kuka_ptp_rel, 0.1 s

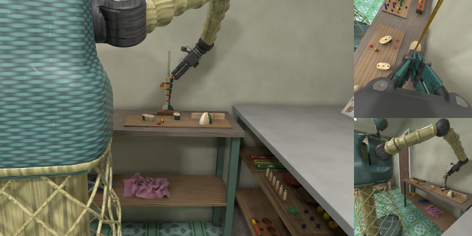R joints 117 42 22 69 1 -66 -112, 854 -430 231, 0 67 -74, 100 -1 -1, 3. Torso joints 722. Base. Camera -826 -316 463, 96 -7 -28, -6 -100 3

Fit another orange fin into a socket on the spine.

PTP_REL {A1 -0.35, A2 0.00, A3 0.10, A4 -0.10, A5 0.04, A6 0.15, A7 -0.18}
GRIP(0.0)
